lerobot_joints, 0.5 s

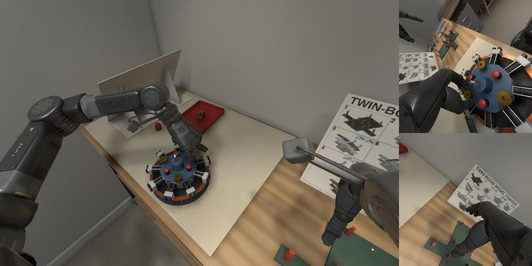R joints 114 50 -67 103 -103 98 -131, 528 -231 1074, 0 0 -100, 100 0 0, 96, tips 15 -12 123, 21 106 124, 4 106 125, -13 107 122, -28 104 102. L joints 115 46 -94 93 119 -68 -58, 527 151 939, 22 7 -97, 13 99 10, 22, tips 15 -27 125, 23 -64 126, 7 -64 125, -10 -43 56, -22 -42 51. Torso joints 178. Base. Camera 282 -162 1398, 51 53 -68, 67 -74 -8
{"right_j1.pos": 113.9, "right_j2.pos": 49.5, "right_j3.pos": -66.6, "right_j4.pos": 102.7, "right_j5.pos": -103.2, "right_j6.pos": 98.5, "right_j7.pos": -130.8, "right_grip.pos": 100, "right_thumb_x.pos": 14.9, "right_thumb_y.pos": -12.0, "right_thumb_z.pos": 123.1, "right_index_x.pos": 21.1, "right_index_y.pos": 105.6, "right_index_z.pos": 124.2, "right_middle_x.pos": 3.9, "right_middle_y.pos": 106.3, "right_middle_z.pos": 125.3, "right_ring_x.pos": -12.5, "right_ring_y.pos": 106.7, "right_ring_z.pos": 121.6, "right_little_x.pos": -28.1, "right_little_y.pos": 104.4, "right_little_z.pos": 102.2, "left_j1.pos": 114.8, "left_j2.pos": 46.2, "left_j3.pos": -94.5, "left_j4.pos": 93.3, "left_j5.pos": 119.3, "left_j6.pos": -68.1, "left_j7.pos": -57.7, "left_grip.pos": 23, "left_thumb_x.pos": 14.7, "left_thumb_y.pos": -26.9, "left_thumb_z.pos": 124.9, "left_index_x.pos": 23.3, "left_index_y.pos": -63.6, "left_index_z.pos": 126.0, "left_middle_x.pos": 6.6, "left_middle_y.pos": -64.4, "left_middle_z.pos": 125.1, "left_ring_x.pos": -10.0, "left_ring_y.pos": -42.6, "left_ring_z.pos": 55.7, "left_little_x.pos": -22.0, "left_little_y.pos": -41.9, "left_little_z.pos": 50.6, "t1.pos": 178.1, "forward.pos": 0.0, "left.pos": 0.0, "turn_left.pos": 0.0}

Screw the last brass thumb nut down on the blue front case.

{"right_j1.pos": 113.6, "right_j2.pos": 49.5, "right_j3.pos": -66.7, "right_j4.pos": 102.7, "right_j5.pos": -103.3, "right_j6.pos": 98.3, "right_j7.pos": -130.8, "right_grip.pos": 100, "right_thumb_x.pos": 14.9, "right_thumb_y.pos": -12.0, "right_thumb_z.pos": 123.1, "right_index_x.pos": 21.1, "right_index_y.pos": 105.6, "right_index_z.pos": 124.2, "right_middle_x.pos": 3.9, "right_middle_y.pos": 106.3, "right_middle_z.pos": 125.3, "right_ring_x.pos": -12.6, "right_ring_y.pos": 106.7, "right_ring_z.pos": 121.6, "right_little_x.pos": -28.2, "right_little_y.pos": 104.3, "right_little_z.pos": 102.2, "left_j1.pos": 126.9, "left_j2.pos": 45.0, "left_j3.pos": -107.7, "left_j4.pos": 108.4, "left_j5.pos": 87.8, "left_j6.pos": -59.7, "left_j7.pos": 18.5, "left_grip.pos": 30, "left_thumb_x.pos": 14.7, "left_thumb_y.pos": -25.3, "left_thumb_z.pos": 123.9, "left_index_x.pos": 23.6, "left_index_y.pos": -69.4, "left_index_z.pos": 125.0, "left_middle_x.pos": 6.6, "left_middle_y.pos": -68.4, "left_middle_z.pos": 125.1, "left_ring_x.pos": -9.9, "left_ring_y.pos": -40.6, "left_ring_z.pos": 63.7, "left_little_x.pos": -21.6, "left_little_y.pos": -39.9, "left_little_z.pos": 56.7, "t1.pos": 179.0, "forward.pos": 0.0, "left.pos": 0.0, "turn_left.pos": 0.0}
